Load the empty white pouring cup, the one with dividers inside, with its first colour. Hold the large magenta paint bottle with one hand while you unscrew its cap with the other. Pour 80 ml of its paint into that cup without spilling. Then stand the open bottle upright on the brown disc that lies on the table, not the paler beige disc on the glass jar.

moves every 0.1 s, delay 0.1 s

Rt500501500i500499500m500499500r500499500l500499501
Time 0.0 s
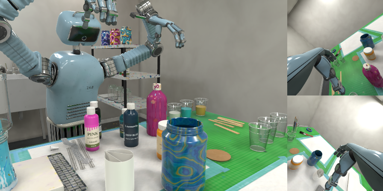C511 R467476415500600500571500430108t516523626i525655627m507655627r489656622l472656603e381476428 L526489508500600500428500570108t516477626i525345627m506345627r489344622l472344603e514490592

R501501503t500508502i500488500m500488500r500488500l501493503
R504504507t500510502l500491503
R510509514499500499500t500511500i500488500m500488500r500488500l500490501
R516514523498500498500t500511500i500488500m500488500r500488500l500489500
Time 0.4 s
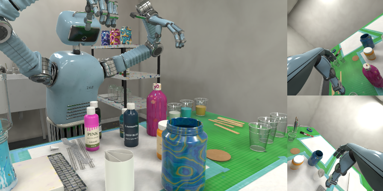C511 R468477417500600500571500430098t516530628i525644627m506644627r489645622l473647607e381476428 L526490508500600500428500570108t516477626i525345627m506345627r489344622l472344603e514490592

R520518531497500497500t500511499i500488500m500488500r500488500l500489500
R524522536497500497500t500507500i500488500m500488500r500488500l500489500
R526524538498500498500t500505499i500495500m500495500r500495500l500491499
R526524538499500498500t500504499i500495500m500495500r500495500l500496499e525495505
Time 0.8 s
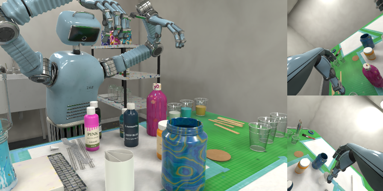C511 R478486431504600495571494430073t516541628i525630627m506630627r489631622l473633607e387477427 L526490508500600500428500570108t516477626i525345627m506345627r489344622l472344603e514490592

R526524538499500498500t500508500i500496500m500496500r500496500l500497500
R526523538499500498500t500501500i500498500m500499500r500497500l500499500 L499499501
R526523538499500499500t500507500i500495500m500497500
R526522539499500499500t500504500i500499500m500499500
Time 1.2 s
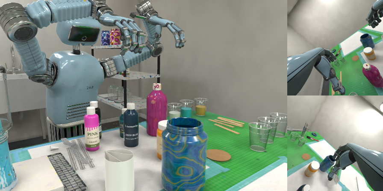C511 R490497448507600493570490430064t516546628i525626627m506627627r489627622l473629606e400475430 L526489508500600500428500570108t516477626i525345627m506345627r489344622l472344603e514490592

R527521539499499499500
R527521539499499499500t500501500i500501500e539498521
R527521539t500505500i500496500m500498500e538498524
R526521539499500498500t500499500i500501500m501500500
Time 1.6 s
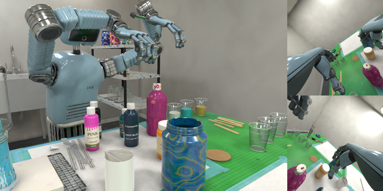C511 R502506465508599491571488430059t516550628i525625627m506626627r489627622l473629606e418474438 L526490508500600500428500570108t516477626i525345627m506345627r489344622l472344603e514490592

R523522535499500498500t500504500i500498500m500499500
R520522530499500498500t500500499i500503500m500501500
R513519521t500501500
R506515511499499499500
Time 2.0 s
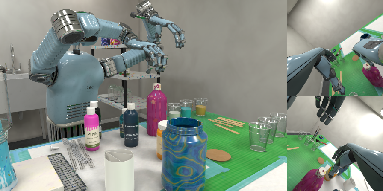C511 R512516480510599490570485430055t516553628i525624627m507625627r489627622l473629606e434476449 L526490508500600500428500570108t516477626i525345627m506345627r489344622l472344603e514490592

R502509503
hold
hold
R499499500
hold
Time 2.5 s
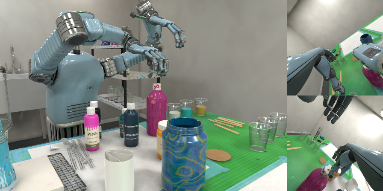C511 R513519481511599489570484431057t516553628i525626627m507626627r489627622l473629606e437478451 L526490508500600500428500570108t516477626i525345627m506345627r489344622l472344603e514490593

hold
R499499500
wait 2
R499500500
R499503500 L499500499499500500500
R499508500 L498500498498499501500
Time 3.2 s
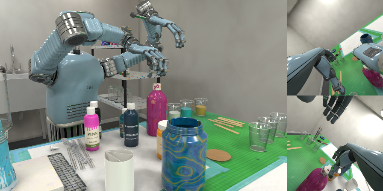C511 R512519481511599489570484431057t516553628i525626627m507626627r489627622l473629606e437478450 L526490508500600500428500570108t516477626i525345627m506345627r489344622l472344603e514490593

R499514500 L496500496497499502500
R499520500e503506499 L495500494496499503500
R499521500 L496500493495498503500
R500518501t500504500i500495500m500495500r500495500l500495500 L498499492494498503500
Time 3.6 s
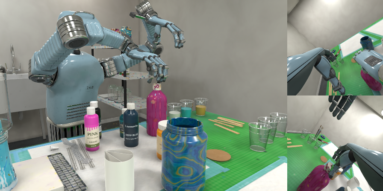C511 R512527481511599489570484431057t516553628i525626627m507626627r489627622l473629606e438480450 L524490506496600495427501568108t516477626i525345627m506345627r489344622l472344603e514490593

R499512500 L500498492493498504500
R499507500i500495500m500495500r500495500l500495500 L503497492493497504500
Rt500503499i500495500m500495500r500495500l500495500 L506496492493497504500
R500501500t500503499i500495500m500495500r500495500l500495500 L508496492493498504500
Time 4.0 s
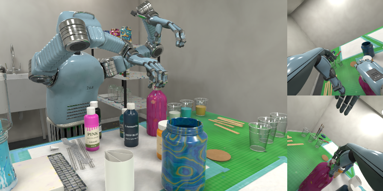C511 R512531481511599489570484431048t516556628i525621627m507621627r489622622l473624606e439483450 L525489501491598484424504565108t516477626i525345627m506345627r489344622l472344603e514491593

Rt500504499i500495500m500495500r500495500l500495500 L509495492493498503500
R499500500t500505499i500499500m500495500r500495500l500495500 L509495492493497503500
R499500500t500505499i500501500m500495500r500495500l500495500 L508496491493497504500
Rt500505499i500501500m500499500r500495500l500495500 L507496491493498504500
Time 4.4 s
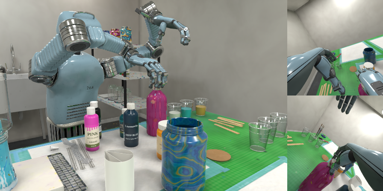C511 R512532481511599489570484431037t517562627i525617627m507615627r489615622l473617606e439483449 L529487497486596474422506562108t516477626i525345627m506345627r489344622l472344603e515492593

Rt500505500m500501500r500495500l500495500 L505496491493498503500
Rt500502500i500498500m500498500r500497500l500498500 L503497491493497503500
Rt500508499i499493499m500494499 L500498490494498504500
Rt500510499i499490499m500493499 L499499490494498504500
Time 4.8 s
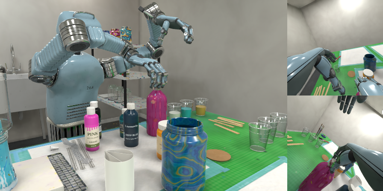C511 R512532481511599489570484431033t517567627i525617627m507615628r489610622l473612606e439483449 L531485493482591463419508558108t516477626i525345627m506345627r489344622l472344603e515493592

R499497500t500510498i499492499 L497500490493497503500
R499493500t501511498i500490499m500492499r500497500l500498500 L494501491493497503500
R499487500t501511498i499489499 L493500491493498504500
R499480500t501513497i499488498m500492498 L492501490493498504500
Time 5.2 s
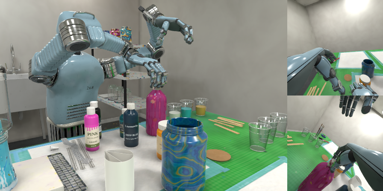C511 R512531481511599489571485431028t516569626i525615627m507613628r489609622l472612606e439483449 L529485488479586454417509554108t516477626i525345627m506345627r489344622l472344603e516494592

R499471500500501500500t501515497i499488498m500492498 L490502490493498504500
R500466498t501516496i499487497m500491497 L488503489494498504500
R500464492500502499500i499487498e489484501 L487503490494498503500e501499498
R499464483500503499500e486485497 L486504489493497503500e500499499
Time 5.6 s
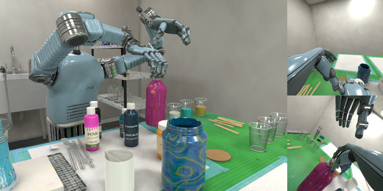C511 R512519480510599489570485430027t516570626i525615628m507613628r489607622l472611606e437479450 L525486483475580445414509551108t516477626i525345627m506345627r489344622l472344603e517494591

R499468474500503499500e484490492 L485503489493497504500
R502467468500503499500m500492498e483492490 L482512487495498504500
R503466464501503501500e484492492 L478517485494498502500t497505499
R499474464501504503500e486495492 L480508488492497502500
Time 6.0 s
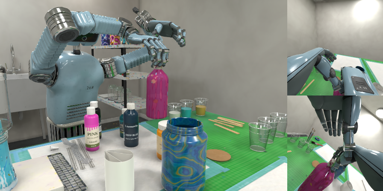C511 R513507468513598488567483428027t516570626i526615628m507613628r489607622l472611606e430475446 L519488477472572437412507547108t516477627i525345627m506345627r489344622l472344603e517494589

R497478464500504502500e486497491 L482505489493497503500t500501500
R495475461502506502500e485496492 L479506488493497502500t500499500
R492474464503507502500e487494496 L478507488492496501500
R488474468502507502500e488493498 L480506489492495502500
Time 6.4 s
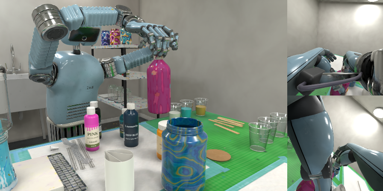C511 R511497452512598487564483425027t515571626i526616628m507613628r489607622l472611606e422474441 L511490472470564429410507544108t516478627i525345627m506345627r489344622l472344603e519495584

R482473474501507502500e485491498 L481505490493497503500
R476472478500507501500e483490498 L481505490494498503500
R470473485500506500500e481490498 L481506490495498503500
R466475491500507500500e479489499 L481506489495498503500
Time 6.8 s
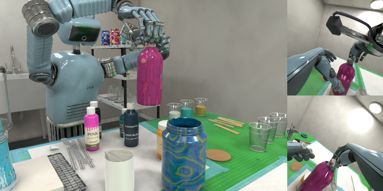C511 R503486440509599487557484419027t515571626i526615628m507613628r489607622l472611606e415470439 L503492467471555422408507539108t516477627i525345627m506345627r489344622l472344603e522496576

R464478496500507500500e475484503 L480506489495498502500
R463481501500506500500e472482505 L480505490496498502500
R465485504500505501500e473483507 L480506490496498503500
R470488504500504501500e477486506 L480506490495499503500
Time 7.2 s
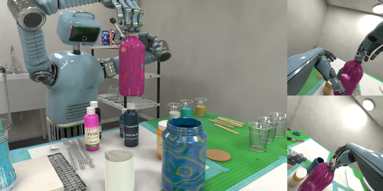C511 R487478439509599487549484414027t515571626i526615628m507613628r489607622l472611606e404464440 L494495461472548417407507536108t516477627i525345627m506345627r489344622l472344603e524496563

R476490504500503501500e483492503 L480507490496499503500
R482492504500503500500e489496502 L480506490496499502500
R487495502e493498501 L482505491497499502500
R492495502 L485505492498499502500
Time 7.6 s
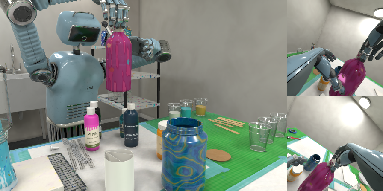C511 R477475440508599486545484412027t515571626i526615628m507613628r489607622l472611606e396460441 L486497456472542414406505534108t516477627i525345627m506345627r489344622l472344603e523496549

L489503495498499501500
R499498501 L494501497
L497500499
hold
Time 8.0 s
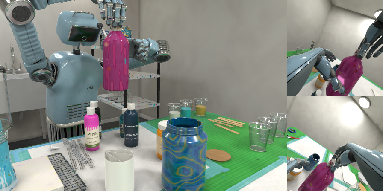C511 R476475440507599486545485412027t515571626i526615628m507613628r489607622l472611606e395460441 L482498454472539412405505532108t516477627i525345627m506345627r489344622l472344603e522496541

hold
hold
L500500501
hold
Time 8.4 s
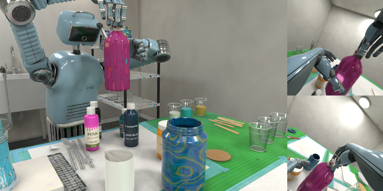C511 R476475440507599486545485412027t515571626i526616628m507613628r489607622l472611606e395460441 L482499454472539412405505532108t516477627i525345627m506345627r489344622l472344603e522496540

L498502498
L496504494
L494509487501500501500
L492512482502500501500
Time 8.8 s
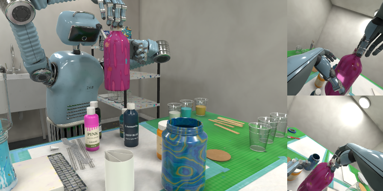C511 R476475440507599486545485412027t515571626i526616628m507613628r489607622l472611606e395460441 L481500452472540413405505532108t516477627i525345627m506345627r489344622l472344603e521497538

L490514480502500500500
L490513480502500500500
L492511483e492503482
L494509487501500500500t500498500r500503500l500502501e493501487
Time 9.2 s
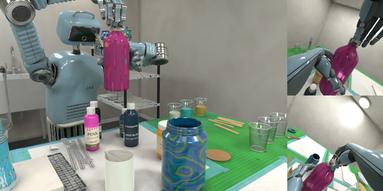C511 R476475440507599486545485412027t515571626i526615628m507613628r489607622l472611606e395460441 L477506443472542414405503532108t516477627i525345627m506345627r489344622l472344603e518500528

L495506492501500500500t500497501i500503501m500502500
L497503496t500498500i500503500m500503500l500501501
L499502499t500496501i500504501
L499500500t500499499i500501499
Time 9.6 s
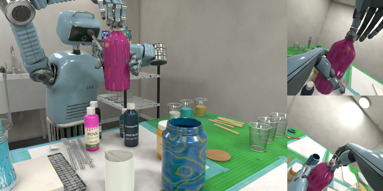C511 R476475440507599486545485412027t515571626i526616628m507613628r489607622l472611606e395460441 L476509439472543414405502532108t516475627i525348628m506347627r489347622l472345604e516501524

Lt500498501i500502501m500502501
Lt500499499i500503499m500505500r500505500l500502502
Lt500497500i500504500l500503502
Lt500498499i500504499m500504499r500505500l500503501
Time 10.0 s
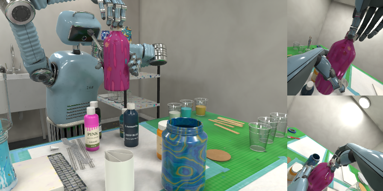C511 R476475440507599486545485412027t515571626i526616628m507613628r489607622l472611606e395460441 L476509439472543414405502532105t516472627i525351628m506351628r489350622l472347605e516501524

Lt500498501i500505500m500505500r500505500l500505500
Lt500497502i500505500m500505500r500505500l500504500
Lt500494500i500505500m500506500r500505500l500505500
Lt500494499i500505500m500505500r500505500l500504500
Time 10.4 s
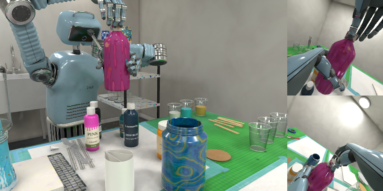C511 R476475440507599486545485412027t515571626i526616628m507613628r489607622l472611606e395460441 L476509439472543414405502532096t517469628i525357627m506356627r489356622l472353607e516501524

Li500505500m500505500r500505500l500504499
Li500505500m500505500r500505500l500504499
Lt500499500i500501500m500501500r500506500l500506500
Lt500493503i500506501m500504500r500501500
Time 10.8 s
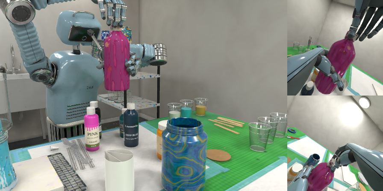C511 R476475440507599486545485412027t515571626i526616628m507613628r489607622l472611606e395460441 L475509439472543414405503532092t516468626i525360627m506359627r489360622l473359606e516501524

Lt500486504i499510502m500506501r500503501l500503500
Lt500481503i499514502m500508501r500503501
Lr500504501
Lt501487500i499513501m500508500
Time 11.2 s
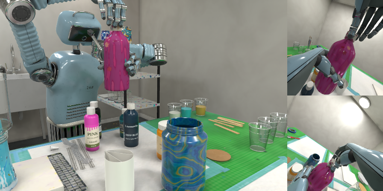C511 R476475440507599486545485412027t516571626i526616628m507613628r489607622l472611606e395460441 L476509439472543414405503532083t516462630i525362628m506361627r489361622l473363606e516501524

Lm500508500r500504500
hold
L500500501
R498497500502500499500 L501499503503500500500
R497497499505500497500 L502498505506500498500
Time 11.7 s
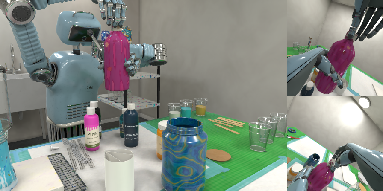C511 R476475440507599486545485412027t516571626i526616628m507613628r489607622l472611606e395460441 L475509439472543414405503532083t515462629i525363628m506361627r489362622l473363606e516501524

R496496498508500495500 L503496508509500496500
R496496497510500494500 L504495509510500495500
R497496498510500495500 L503496508509500496500
R497497498507499496500 L502497506507501497500
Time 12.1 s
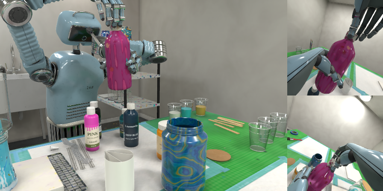C511 R476474439513599497544492411027t516571626i526616628m507613628r489607622l472611606e392462439 L477508443475554419406505532083t516462628i525363628m506361627r489362622l473363606e516497526

R498497499503496497500 L502498504504504499500
R498498500500492498500 L502499502502508502500
R498498500499487497500 L502499501502513504500e515509528
R498498499499482496500 L502499501502517504500
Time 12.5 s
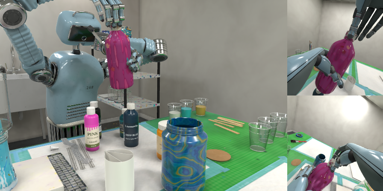C511 R475474439517598504549495413027t516571626i526616628m507613628r489607622l472611606e389464436 L477508444472559425408505539083t516461629i525363628m506361627r489362622l473363606e518496530

R498498499499481496500 L502499501502519505500
R499497500498481496500e476515490 L502499501502519505500e513513538
R499497500498481496500 L503499501502519505500
R498497499499481495500 L502499501502519504500
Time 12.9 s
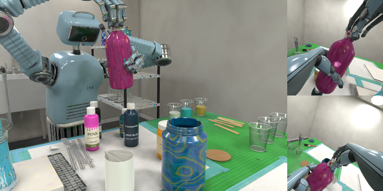C511 R475474438521597507570490430027t516571626i526616628m507613628r489607622l472611606e380471431 L477508445449559437422498562083t516461629i525363628m506361627r489362622l473363606e524502545

R499498499499481495500 L502500500502518504500
R499498499499481496500 L502500500502518505500
R499497499499481496500 L502499500502519505500
R499497499499481495500 L502499500502519504500
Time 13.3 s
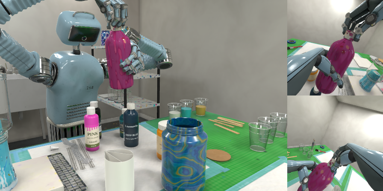C511 R475474438524596512587484453027t515571626i526616628m507613628r489607622l472611606e372478427 L477508446430557456443493582083t516461629i525362628m507361627r489362622l473363606e526507556

R499497499499481495500 L502499499502518504500
R500498499499481495500e493509497 L502500499502518504500
R500498499499481496500 L502500499502518504500
R500498500499482496500 L501500499502518504500t502487501
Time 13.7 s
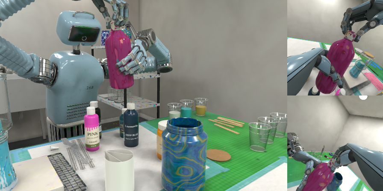C511 R476474437526595518595477480027t515571626i526616628m507613628r489607622l472611606e367484425 L477508446418553479469488594083t516461629i525362628m507361627r489362622l473363606e527513556

R500498499499482496500 L501500499502518504500
R500498499499481496500 L500500499502519504500
R500498500498481496500 L500500499503519504500
R501498500498481496500 L500500498503519504500
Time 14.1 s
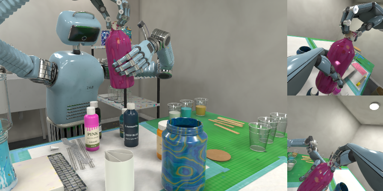C511 R476474437526594523595471508027t515571626i526616628m507613628r489607622l472611606e370489423 L478507447412547504497486599083t516461629i525362628m507361627r489362622l473363606e526520547

R501498500499481496500 L500500498503519503500
R501499500499481496500 L499500498503518503500
R500498500499482496500 L498500499503518503500
R501498501498482497500 L499500499503519502500
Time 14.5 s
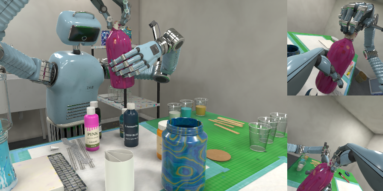C511 R476474437525592529587466536027t515571626i526616628m507613628r489607622l472611606e379493420 L478507447414541530526485595083t516461628i525362628m507361627r489362622l473363606e523523533

R501498501498481497500 L499501498503519502500
R501498501498481496500 L498501498503519502500
R501498501498481496500 L498501498503519502500
R501498502498482497500 L497500499503518502500
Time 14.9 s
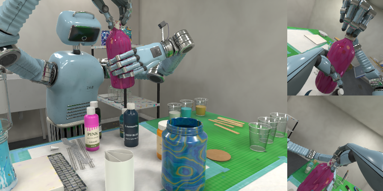C511 R477474437522592533571461559027t515571626i526616628m507613628r489607622l472611606e392495419 L479507448424535554553486584083t516461629i525362628m507361627r489362622l473363606e515520518

R501498502499488499500 L497500500502513501500
R501498502499494500500 L497500501502507499500
R500498502499496500500 L496501502502505498500e489486490
R500498502499497500500 L494502502503506498500e489480493
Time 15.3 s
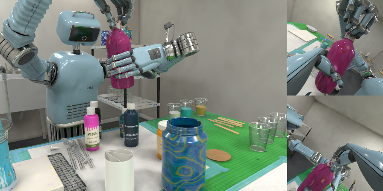C511 R477474437519591536557460572027t515571626i526616628m507613628r489607622l472611606e403494422 L479507448434531568569488572083t516461629i525362628m507361627r489362622l473363606e505513506

R500498501499497500500 L497501501e490476494
R500499501t500507499i499493499m500496499 L501499500501501497500e491481498
Rt499500500i500500501m500501500 L501498501e494489499
Rt500498500i500502500m500502500r500502500l500502500 Le497494499
